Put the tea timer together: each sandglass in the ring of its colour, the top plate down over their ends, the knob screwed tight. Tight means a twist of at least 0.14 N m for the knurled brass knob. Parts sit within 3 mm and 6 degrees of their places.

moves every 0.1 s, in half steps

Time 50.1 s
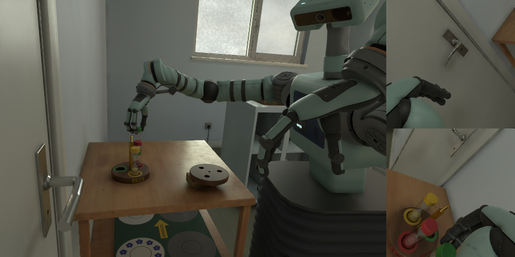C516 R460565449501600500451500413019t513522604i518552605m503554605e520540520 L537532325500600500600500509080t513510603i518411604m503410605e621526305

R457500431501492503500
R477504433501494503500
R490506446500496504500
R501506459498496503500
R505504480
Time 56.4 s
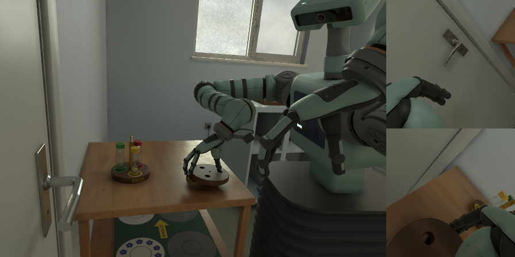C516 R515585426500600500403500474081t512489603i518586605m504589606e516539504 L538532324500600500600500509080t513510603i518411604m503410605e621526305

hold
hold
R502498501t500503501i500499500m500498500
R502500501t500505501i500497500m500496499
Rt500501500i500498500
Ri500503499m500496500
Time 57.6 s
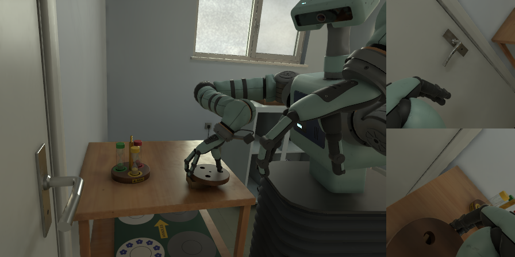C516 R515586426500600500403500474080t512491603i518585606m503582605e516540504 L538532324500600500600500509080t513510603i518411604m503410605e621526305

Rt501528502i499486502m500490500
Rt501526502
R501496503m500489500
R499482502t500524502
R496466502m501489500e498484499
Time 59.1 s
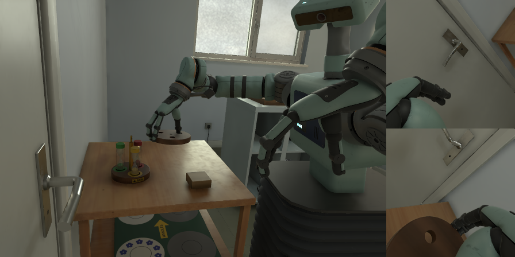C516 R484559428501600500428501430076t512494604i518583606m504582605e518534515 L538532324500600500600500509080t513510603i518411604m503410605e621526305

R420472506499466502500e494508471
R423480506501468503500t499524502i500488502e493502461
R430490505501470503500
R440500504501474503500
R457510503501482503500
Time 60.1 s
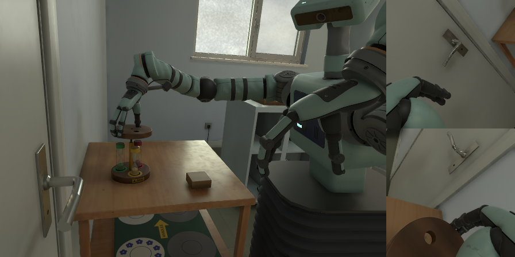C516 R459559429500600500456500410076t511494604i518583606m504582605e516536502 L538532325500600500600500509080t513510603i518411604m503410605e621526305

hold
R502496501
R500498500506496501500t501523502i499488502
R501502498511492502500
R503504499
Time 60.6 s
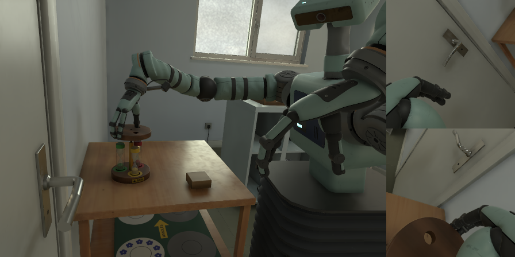C516 R459559429499600505460504409076t511494604i518583606m504582605e516535500 L537532324500600500600500509080t513510603i518411604m503410605e621526305

R503506502
R502508504
R502508504500500500500
R503508502
R502506501
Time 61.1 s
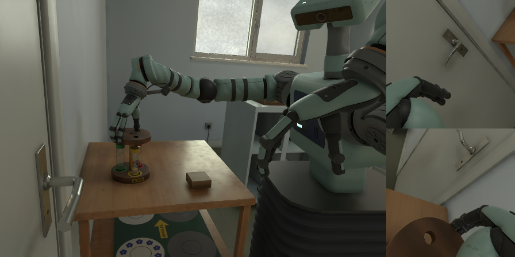C516 R459563429499600505460504409076t511494604i518583606m504582605e516536500 L537532325500600500600500509080t513510603i518411604m503410605e621525305

R502506501t502523502
R503508502
R503508502
R502506504
R502506504
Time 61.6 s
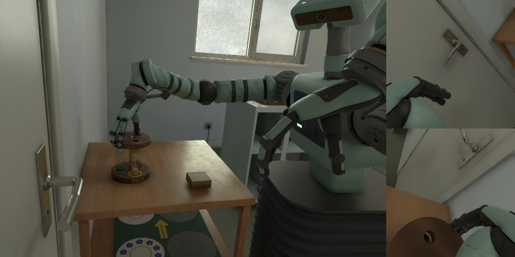C516 R459565429499600505460504409076t513494604i518583606m504582605e516538500 L537532324500600500600500509080t513510603i518411604m503410605e621526305

R503508502
R502508501
R502508501
R503504502
R502500504
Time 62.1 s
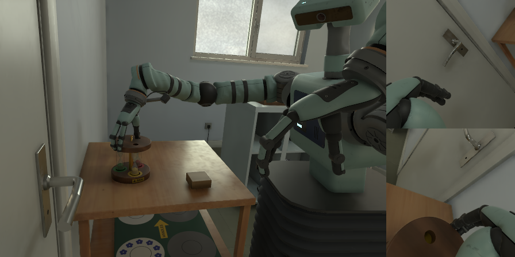C516 R459568429499600505460504409076t513494604i518583606m504582605e516540500 L538532324500600500600500509080t513510603i518411604m503410605e621526305

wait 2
Rt500518502i499490502m500491500
R502502501t500507501i500496501m500497500
Rt500499500i500501500m500501500
R502500501
Rt500499500i500502499m500502500
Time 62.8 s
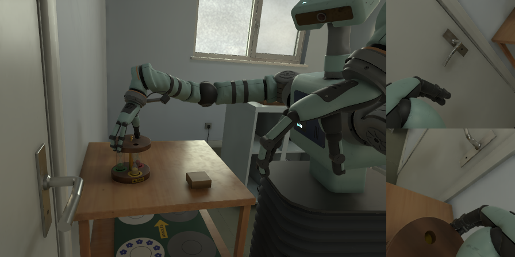C516 R459568429499600505460504409081t512490603i518585606m504583605e516540499 L538532324500600500600500509080t513510603i518411604m503410605e621525305

R502496501m500503500
R502494501t500498499m500505500
R502490501i500502499m500504500
R502482501t501499500
R502474504i500504499
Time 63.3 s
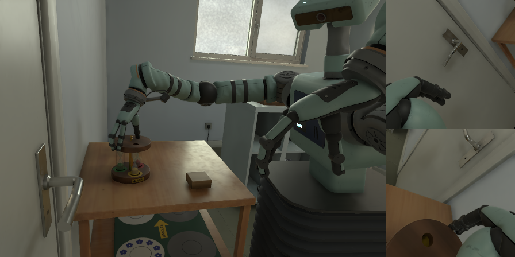C516 R459567428499600505460504409081t512488602i518583606m503588605e516539499 L537532324500600500600500509080t513510603i518411604m503410605e621526305

R502460504m500502500
R503448502t500501500i500505498
R503464502
R502486504t500501500
R501496503i500503499
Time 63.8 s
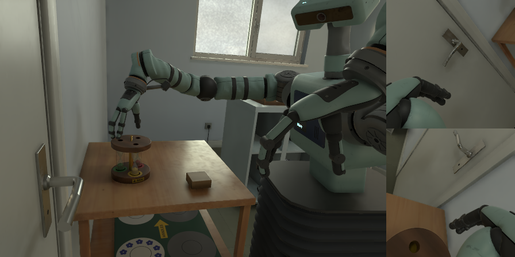C516 R459559428499600505460504409081t513489603i518585605m503589605e516534499 L538532324500600500600500509080t513510603i518411604m503410605e621526305

hold
hold
hold
hold
Rm500499500
Ri499502499m500483499
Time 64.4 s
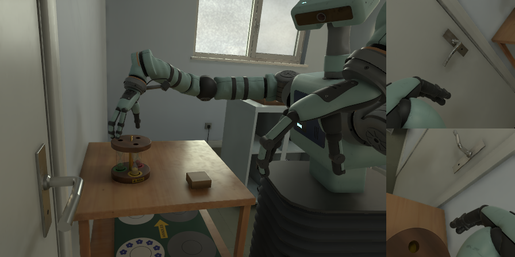C516 R459559428499600505460504409081t513489603i518588605m503589605e516534498 L538532324500600500600500509080t513510603i518411604m503410605e621526305

Ri497501499m500463488
Ri496501499m501452469
Ri496502499m502463463
Rm502482471
Rm501495486
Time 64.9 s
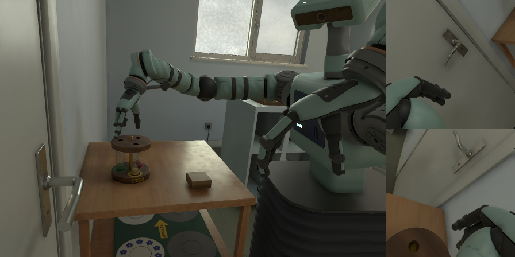C516 R459559428499600505460504409061t513489603i513588604m505537568e516534498 L538532324500600500600500509080t513510603i518411604m503410605e621525305

Rm500498494
Rm500500496
hold
hold
hold
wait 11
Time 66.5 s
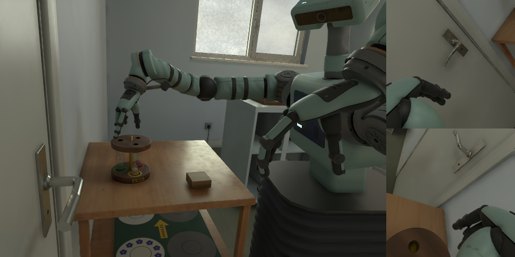C516 R459559428499600505460504409061t513489603i513589604m505537563e516534498 L538532324500600500600500509080t513510603i518411604m503410605e621525305

Le492510498
Le481522496
Le475530495
Le473530495
Le470532499
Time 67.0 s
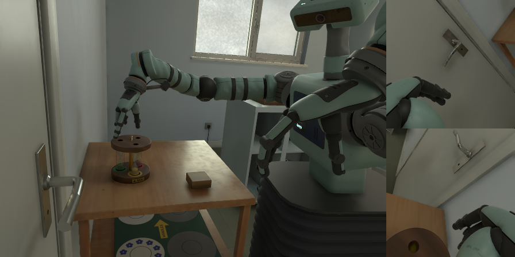C516 R459559428499600505460504409061t513489603i513589604m505537563e515534499 L538533324500600500600500509080t513510603i518411604m503410605e616531304

R502496508t499509502i500497501 L500498507e469530498
R498494527500504500500t500515502i500491502 L492502521499502502500e478514499
R495500548500510500500t500517501i500489501 L482512538500504504500e482504499
R489502570497520501500t500513500i500488500 L471516553500506504500e478494499
R483506585497528501500t500504500i500490500 L461520563501508505500
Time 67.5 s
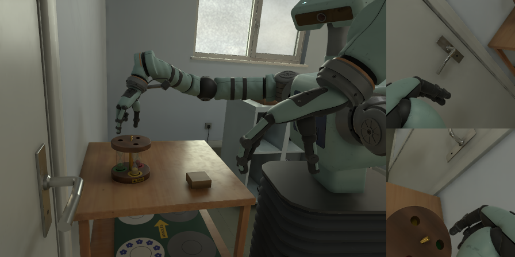C516 R456559440499600504449503414037t513507604i513576605m505537563e516536507 L532536333498600500600502505080t513510603i518411604m503410605e610535304

R481508596497532501500t500504500i500496500 L452526569502508508500
R483514601498536499500t500503500i500495500 L448530574502508508500
R486520603498536499500t500508500m500500499 L447530578502510508500
R491528602497536501500t500502500i500498500 L451532580501510510500e455448506
R500540595497536501500t500502500i500497500 L456534583501510510500e446450510
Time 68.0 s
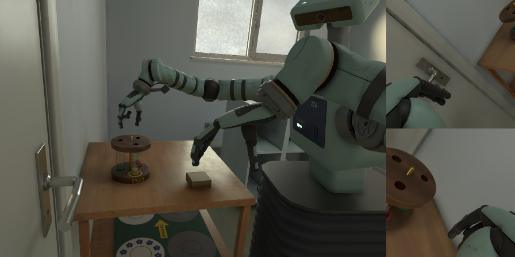C516 R452566467500600502423501436029t513512605i513570605m505537562e522540527 L517546354491600501600509497080t513510603i518411604m503410605e600524304

R506552585497536501500t500498500i500499500 L460534581501508510500e426496508
R512558563499532502500 L463534583503508511500
R514564539500528500500m500500501 L466538586504510509500
R509556519500522500500 L469538588502512508500
R507544509500514500500 L474538589502510508500
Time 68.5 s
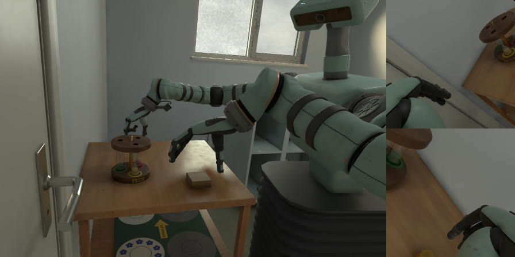C516 R454582480500600500409500458030t513510605i513569605m505537563e530547538 L507557377484599503598517488080t513510603i518411604m503410605e576533309

R506522501 L480536590502510508500
L481534591501510510500
L484534590501508510500
L486534591500508507500e437564568
L488534592500510507500
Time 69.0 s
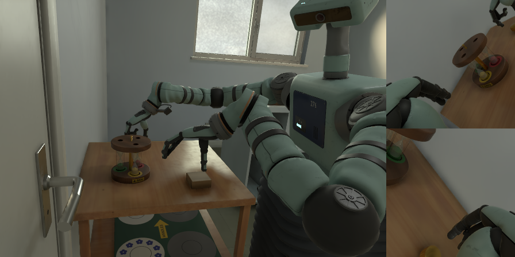C516 R454584480500600500409500459030t513510605i513569605m505537563e531549538 L501567403477597505595524480080t513510603i518411604m503410605e555550325

L488532588502510508500
L489528579502508508500
L488524567501506505500
L490522550501506505500
L490518533
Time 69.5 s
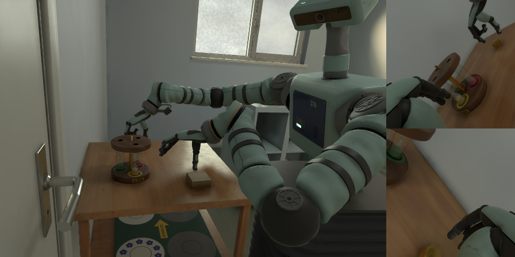C516 R454584480500600500409500459030t513510605i513569605m505537563e531549538 L497575421472596507592529474080t513510603i518411604m503410605e546561341

R503496499 L495508516
L501500503
hold
hold
hold
hold
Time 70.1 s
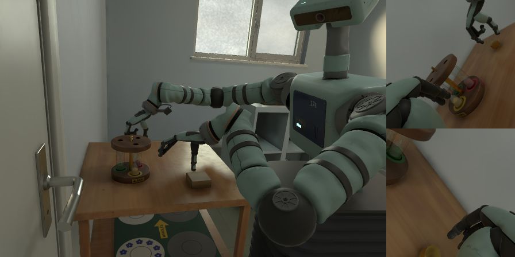C516 R454584480500600500409500459030t513510605i513569605m505537563e531549538 L496576422471596508592530474080t513510603i518411604m503410605e545562343

R502496497 L503496499
L504494498
hold
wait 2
Lt506497501i500497499m500499500
Lt531478501i501492497m500492499
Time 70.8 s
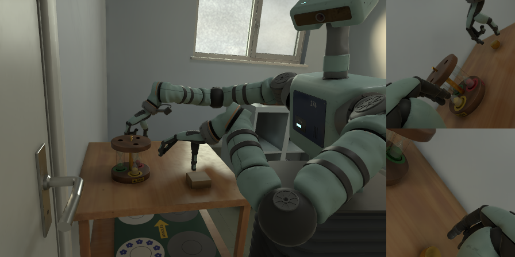C516 R454584480500600500409500459030t513510605i513569605m505537563e531549538 L496576422471596508592530474080t514510603i518411604m503410605e545562343

Lt549452489i503479488m500478494
Lt544430472i504473481m500472489
Lt512423460i504476481m500474486
Lt491443467i502485486m500481486
Lt483467479i501497497m500492493
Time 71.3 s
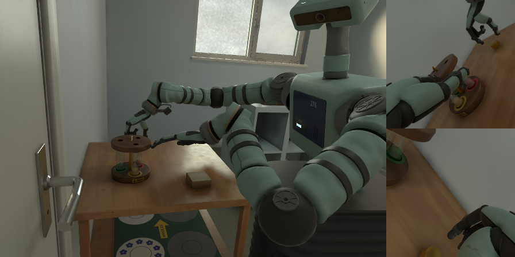C516 R454584480500600500409500459030t513510605i513569605m505537563e531549538 L496576422471596508592530474035t561427570i522381584m503378592e545562343

Lt489488492i501500500m500499499
Lt494500503i501508508m500526515
Lt492509511i502516513m501571509
Lt486515515i501522516m501588475
Lt480516513i502516510m501565452
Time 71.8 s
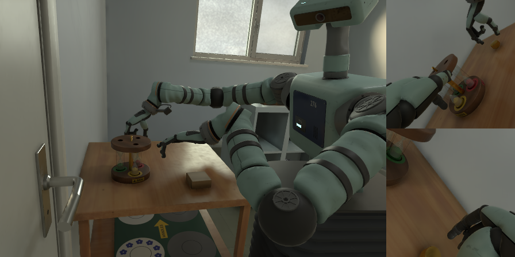C516 R454584480500600500409500459030t513510605i513569605m505537563e531549538 L496576422471596508592530474000t544422573i524395596m504440600e545562343

Lt484512508i501510505m500527455
Lt491506502i500506503m500503478
Lt497502500i499504502m500500493
Rt500501500 Lt499502500m500500497
R503504499t500505500i500495500 Lt500502500
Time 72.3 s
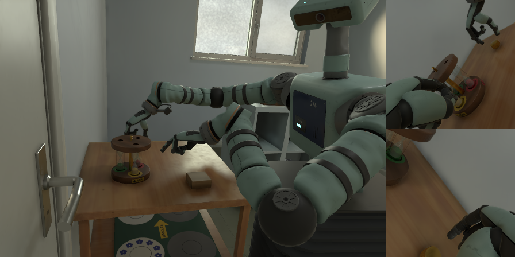C516 R454584480500600500409500459030t513510605i513569605m505537563e531549538 L496576422471596508592530474000t528433579i524407602m504466555e545562343

R503514499 Li500501500
R501520498t500505500i500495500 Lt499501500
R501522498t500504500i500495500
R503518499t500504500i500495500
R503514499t500504500i500495500
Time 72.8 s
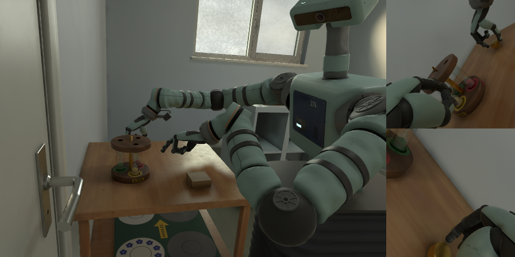C516 R454590480500600500409500459021t513516605i513562605m505537563e532552538 L496576422472596508592530474000t527435580i524408602m504466554e545562343

Rt500504500i500495500
R503500499t500504500i500495500
Rt500504500i500495500
Rt500505500i500495500
Rt499503499i500496499m500500499
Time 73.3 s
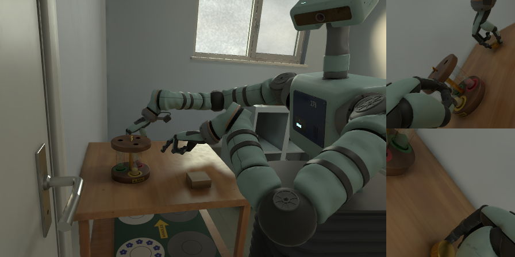C516 R454591480500600500409500459014t513520605i513556606m505537563e532552537 L496576422471596508592530474000t527435580i524408602m504466554e545562343

Rt500508498i501492498m500500498
Rt501513496i502487495m500500497
Rt501514496i502487496
Rt501515496i502486496m500500497
R503486499i502487496 L496506502
